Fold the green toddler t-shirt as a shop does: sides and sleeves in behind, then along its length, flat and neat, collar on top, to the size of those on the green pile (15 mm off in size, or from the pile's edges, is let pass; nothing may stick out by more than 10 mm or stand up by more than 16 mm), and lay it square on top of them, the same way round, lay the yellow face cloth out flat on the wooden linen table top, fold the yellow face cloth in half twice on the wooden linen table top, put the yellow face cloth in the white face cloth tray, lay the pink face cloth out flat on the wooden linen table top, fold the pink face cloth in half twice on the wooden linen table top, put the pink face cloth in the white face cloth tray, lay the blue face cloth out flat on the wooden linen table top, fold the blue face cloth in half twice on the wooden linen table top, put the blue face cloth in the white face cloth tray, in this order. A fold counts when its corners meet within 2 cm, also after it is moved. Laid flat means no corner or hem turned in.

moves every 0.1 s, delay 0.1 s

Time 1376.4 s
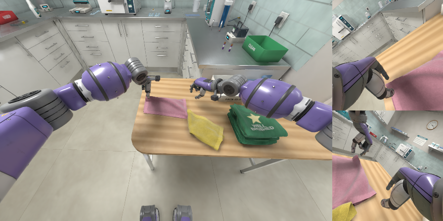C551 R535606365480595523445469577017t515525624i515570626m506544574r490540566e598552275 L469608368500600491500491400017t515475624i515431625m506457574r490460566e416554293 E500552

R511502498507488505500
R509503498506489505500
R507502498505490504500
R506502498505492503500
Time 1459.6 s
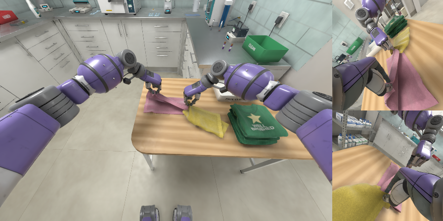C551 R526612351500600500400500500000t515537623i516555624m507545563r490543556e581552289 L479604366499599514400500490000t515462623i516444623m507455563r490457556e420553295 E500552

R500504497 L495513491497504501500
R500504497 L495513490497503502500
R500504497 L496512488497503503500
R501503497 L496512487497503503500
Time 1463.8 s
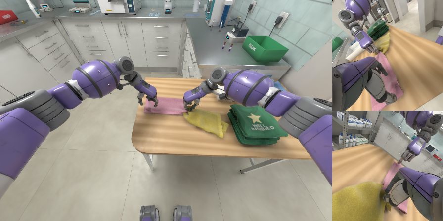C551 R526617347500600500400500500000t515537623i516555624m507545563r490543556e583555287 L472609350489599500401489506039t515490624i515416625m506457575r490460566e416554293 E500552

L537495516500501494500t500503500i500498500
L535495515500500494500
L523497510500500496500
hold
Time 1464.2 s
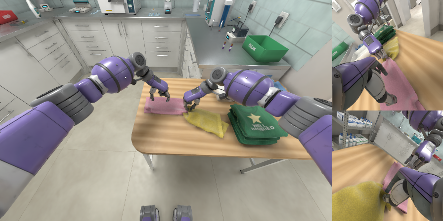C551 R526617347500600500400500500000t515537623i516555624m507545563r490543556e583554287 L488607357498600499400498508043t515493625i515414625m506457575r490460566e431553298 E500552

hold
hold
hold
hold
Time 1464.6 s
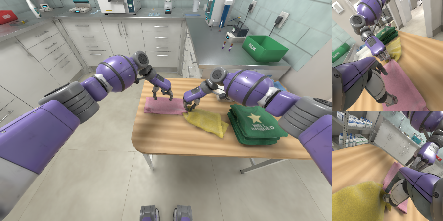C551 R526617347500600500400500500000t515537623i516555624m507545563r490543556e583554287 L490607358499600500400499508044t515493625i515413625m506457575r490460566e433553299 E500552

R501501500500500503500 L505507500500500499500
R501500500500500506500 L510514500
R502500500500500507500 L513518500500500499500
R502500500500500507500 L512516501501500499500
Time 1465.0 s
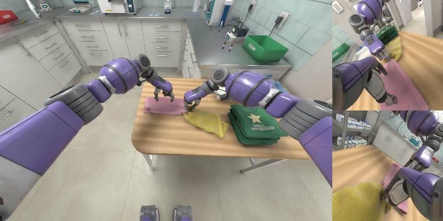C551 R526617347494600500400494500000t515537623i516555624m507545563r490543556e583556286 L493611358501600499400501508044t515493625i515413625m506457575r490460566e437555299 E500552

R501501500500500507500 L508514500
R501500500500501508500 L505511500
R501500500500501508500 L502510500
R502500500500500507500 L502510500
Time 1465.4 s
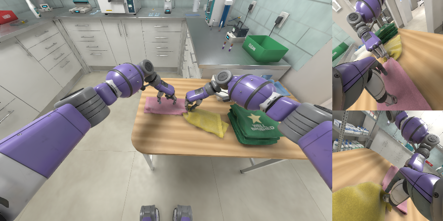C551 R526617347484599500401484500000t515537623i516555624m507545563r490543556e584558285 L496616358501600500400501508044t515493625i515413625m506457575r490460566e440556298 E500552

R501500500500500507500 L502509500
R501500500500500507500 L502509500
R501500500500500505500
R500501500
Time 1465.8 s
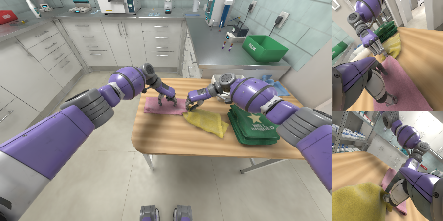C551 R526617347475597500403475500000t515538623i516555624m507545563r490543556e584560283 L496620358501600500400501508044t515493625i515413625m506457575r490460566e442557298 E500552

L500500500
hold
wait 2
L501501500
L501502500
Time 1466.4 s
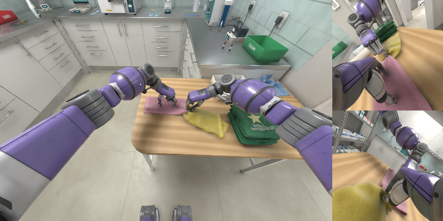C551 R526617347474597500403474500000t515538623i516555624m507545563r490543556e584561283 L496620358501600500400501508044t515494624i515413625m506457575r490460566e443558298 E500552

hold
L500502500
hold
L500502500t501498500i500501500
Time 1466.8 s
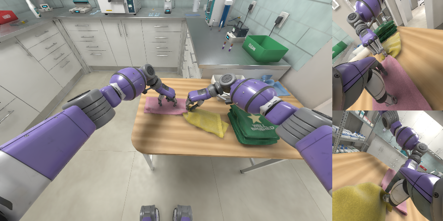C551 R526617347474597500403474500000t515538623i516555624m507545563r490543556e584561283 L497620358501600500400501508044t515494624i515413625m506457575r490460566e443558298 E500552

Lt500496500i500505500m500500499
L501502500t501491500i501510500m500500497r500499498
L502502500t501486500i501515500r500500497
L502502500t501484499i501515499m500500497r500500497
L501502500t501487499i501511499m500500497r500500497
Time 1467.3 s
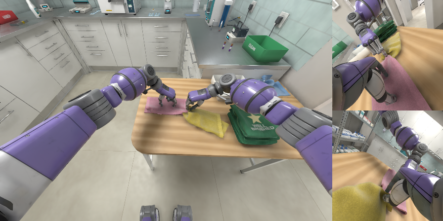C551 R526617347474597500403474500000t515538623i516555624m507545563r490543556e584561283 L497621358501600500400501508034t515488625i516422625m506457572r490459564e444558298 E500552

L501503500t500492499
R500500500 L501502500t500499500i500501500m500500499r500500499
L502502499t500503500i499496500m500500503r500500503
Lt500507501i499491501m500500505r500500505
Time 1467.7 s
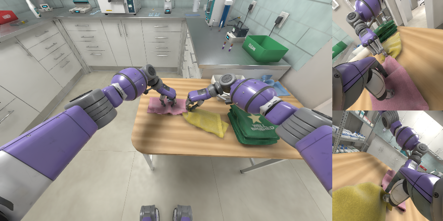C551 R526617347474597500403474500000t515538623i516555624m507545563r490543556e584561283 L498621358501600500400501508019t515478624i516431625m506457569r490460561e444558298 E500552

L501502500t500504501i499494501
L501502500t500505501i499495501
L501503500t500502500i499499500
L502503500t500502500
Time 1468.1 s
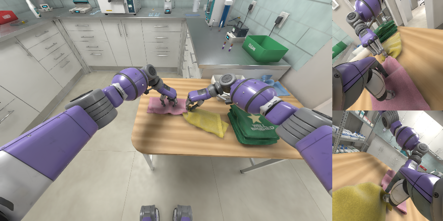C551 R526617347474597500403474500000t515538623i516555624m507545563r490543556e584561283 L499621358501600500400501508026t515481624i515424625m506457574r490460566e445558298 E500552

Lt500499500i500502500
L502502500t500494500i500504500r500500499
Lt500488499i501510499m500500497r500500497
L502503500t501483497i502514497
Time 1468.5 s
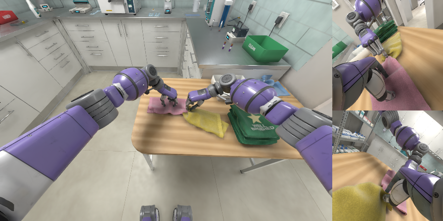C551 R526617347474597500403474500000t515538623i516555624m507545563r490543556e584561283 L499621358501600500400501508026t515482624i515425625m506457574r490460566e445558298 E500552

L502503500t501485497i501514497m500500497r500500497
L502502499t501489498i501510498m500500497r500500497
L501501500m500500497
L501502500t501494499i501506499m500500497r500500497
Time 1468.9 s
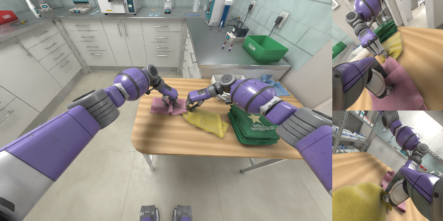C551 R526617347474597500403474500000t515538623i516555624m507545563r490543556e584561283 L500621358501600500400501508004t516467622i516438623m506457570r490459562e446558298 E500552

Lm500500497
L501503500t500496499i500504499m500500497r500499497
L501502500t500495499i500505499m500500497r500499497
L502502500
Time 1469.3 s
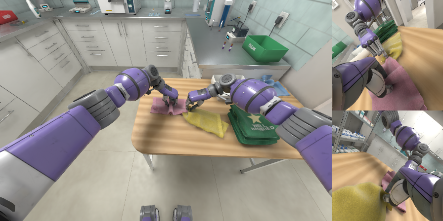C551 R526617347474597500403474500000t515538623i516555624m507545563r490543556e584561283 L501621358501600500400501508002t516466623i516440623m506457566r490459558e447558298 E500552

L502503500t501493499i501506499m500499498r500499498
L502503500t501491498i501508498
L502502500t501490498m500499499r500499499
L502502499t501489497i501509497m500499499
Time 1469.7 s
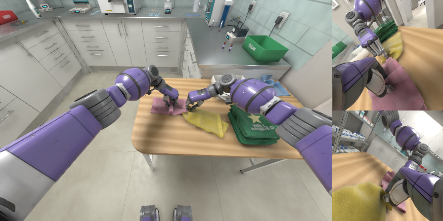C551 R526617347474597500403474500000t515538623i516555624m507545563r490543556e584561283 L502621358501600500400501507002t516465623i516442624m506456563r490458556e448558298 E500552

L503503499
hold
L502502500
L502502500
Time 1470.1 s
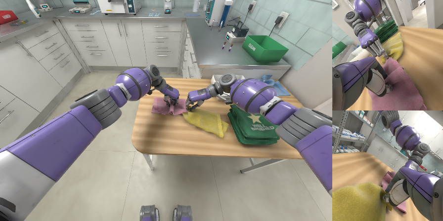C551 R526617347474597500403474500000t515538623i516555624m507545563r490543556e584561283 L502621358501600500400501507001t515465623i516442624m506455562r490457556e448558298 E500552

L503503500
hold
L502502499
L502502499
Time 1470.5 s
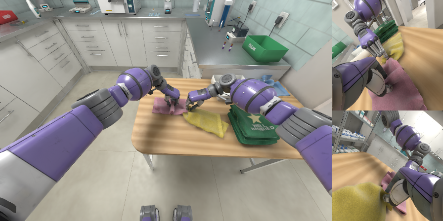C551 R526617347474597500403474500000t515538623i516555624m507545563r490543556e584561283 L503621358501600500400501508001t515465623i516442624m506455562r490457556e449557298 E500552

hold
L501503500
hold
hold
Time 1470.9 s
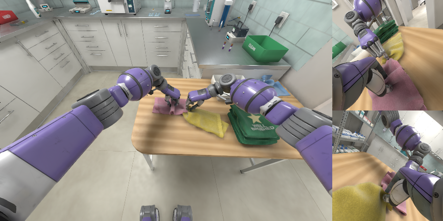C551 R526617347474597500403474500000t515538623i516555624m507545563r490543556e584561283 L504621358501600500400501508001t515465623i516442624m506455562r490457556e449557298 E500552

hold
hold
R500499500t501510497i502490496 L500497499500500499500
R499497499500500501500t501511497i502489496 L500492499500500498500
R499496499 L499488499500499498500t501490497
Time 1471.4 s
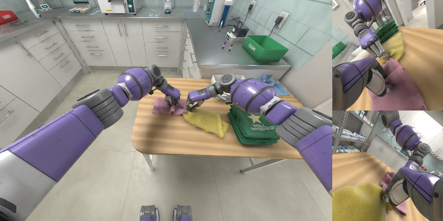C551 R526617347474597500403474500000t515538623i516555624m507545563r490543556e584561283 L504620357502600500400502508001t515464623i516442624m506455562r490457556e449557298 E500552

R499496499500500501500 L500486499500500498500
R499496499500500501500t501511496i502488495 L500486499500500498500i502510497
R498496499500500502500 L500487498500500497500
R498496499 L499487498
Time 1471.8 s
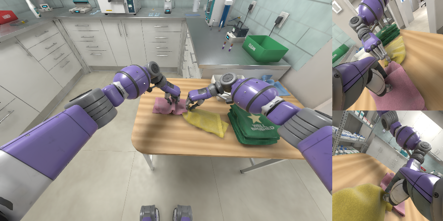C551 R526615347473596500404473500000t515539623i516556625m507545563r490543556e585560283 L504615357504600500400504507000t515463623i516441624m506455562r490457556e444557298 E500552

R498496499500500501500 L499487499501500498500t501490497
R499496499500500501500e503496500 L501486499501500497500
R499496499 L500488498500499497500
R498496498500500502500 L500488497500499497500i501511497
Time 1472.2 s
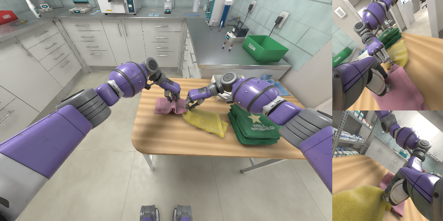C551 R525613346471596500404471501000t515539623i517556625m507545563r490543556e586559282 L504609356508600501401508507000t516463623i517441624m506455562r490457556e439557298 E500552

R497496498 L499488497501499497500t501490497
R498496498 L500488497501499497500i501511496
R498495499500500501500 L500488498501499497500t501488496i502512496
R498496498500500502500 L500488498501499497500
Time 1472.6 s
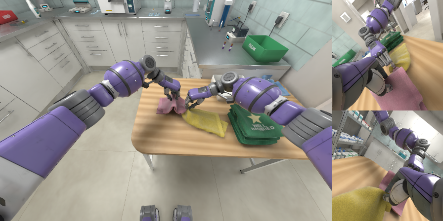C551 R524611346469595500405469500000t515539623i517556625m507545563r490543556e586559282 L504605355512599503401512506000t515464623i516442625m506455562r490457556e435558297 E500552

R497496498 L500488497501499497500
R497495498500500502500 L500488497501499497500
R498495499 L500488497500500497500
R498496498500500502500 L500488498500500497500e492496500
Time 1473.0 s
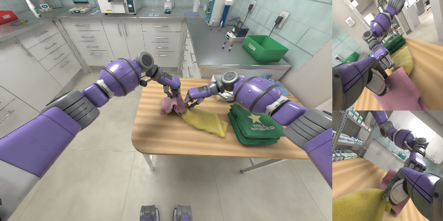C551 R523609345467594500406467501000t515539623i517556625m507545563r490543556e587559281 L504599354516599505401516504000t515464623i516442625m506455562r490457556e431558296 E500552

R498496498 L500488498501499497500
R498496498500500501500 L500488497501499497500
R498496499500500501500 L500489497501499497500
R499497499 L501493499
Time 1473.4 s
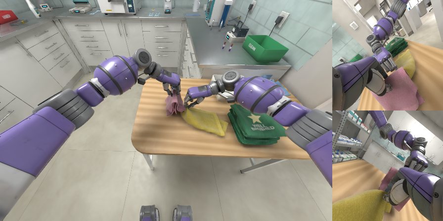C551 R522608344465594500406465500000t515539623i517556625m507545563r490543556e588559281 L504595353520598506402520504000t515463623i516442625m506455562r490457556e428557296 E500552

hold
L500499500
hold
hold
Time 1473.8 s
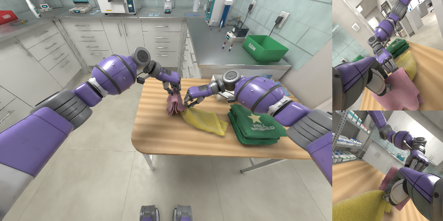C551 R522607344465594500406465500000t515539623i517556625m507545563r490543556e588559280 L505593353521598506402521503000t515463623i516442625m506455562r490457555e427557296 E500552

hold
hold
hold
hold
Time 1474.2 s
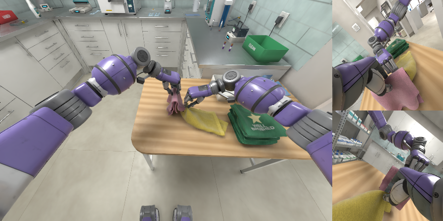C551 R522607344465594500406465500000t515539623i517556625m507545563r490543556e588559280 L504593353521598506402521503000t515463623i516442625m506455562r490457556e427557296 E500552

hold
hold
hold
hold
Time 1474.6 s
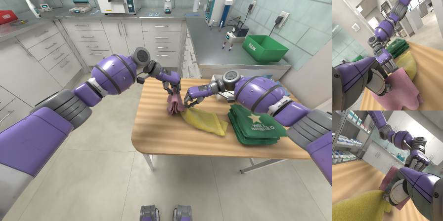C551 R522607344465594500406465500000t515539623i517556625m507545563r490543556e588559280 L504593353521598506402521503000t515463623i516442625m506455562r490457556e427557296 E500552

hold
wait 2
R500495500 L500494500500500499500
R500489499 L500487499500500498500
R500486498 L499483499500500497500
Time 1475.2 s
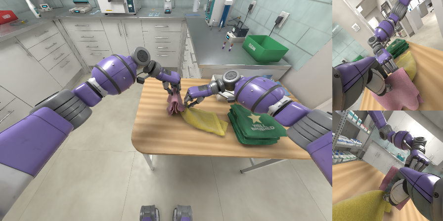C551 R522606344465594500406465500000t515539623i517556625m507545563r490543556e588559280 L504592353522597506402521503000t515463623i516442625m506455562r490457556e427557296 E500552

R499486498 L499484498500500497500
R499487499500500501500 L499484499500501497500
R500487499 L500485499499501497500
R500492499 L500490499
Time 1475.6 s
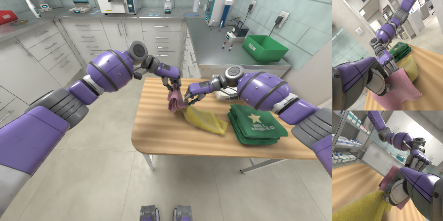C551 R522601343464593500407464500000t515539623i517556625m507545563r490543556e590557280 L504585352526596506403525504000t515463623i516442625m506455562r490457556e425555296 E500552

L500496499500500499500
hold
hold
hold
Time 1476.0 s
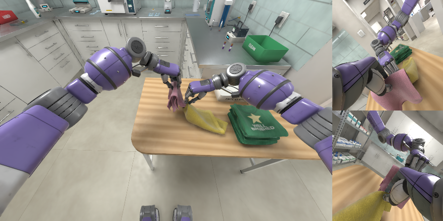C551 R522599343464593500407464500000t515539623i517556625m507545563r490543556e591557280 L504583352527596506404527504000t515463623i516442625m506455562r490457556e425555296 E500552

hold
hold
hold
hold
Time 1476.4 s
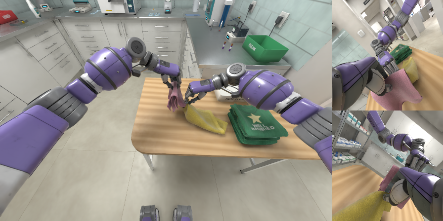C551 R522599343464593500407464500000t515539623i517556625m507545563r490543556e591557280 L504583352527596506404527504000t515463623i516442625m506455562r490457555e425555296 E500552

hold
hold
hold
hold
